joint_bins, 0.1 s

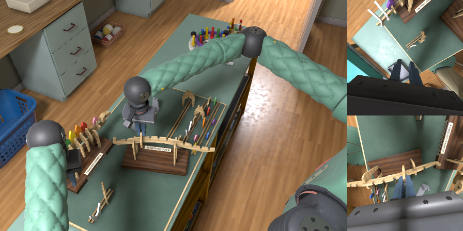R joints 95 5 -90 91 -86 90 -44, 696 248 188, 0 1 -100, 78 63 0, 6. L joints 103 82 -89 111 97 -103 3, 627 565 276, 0 0 -100, -46 -89 0, 20. Torso joints 563. Camera 77 653 1069, 50 -46 -73, -67 -74 0

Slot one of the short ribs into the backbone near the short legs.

128 128 127 128 127 128 128 0 128 128 128 128 128 128 128 47 128
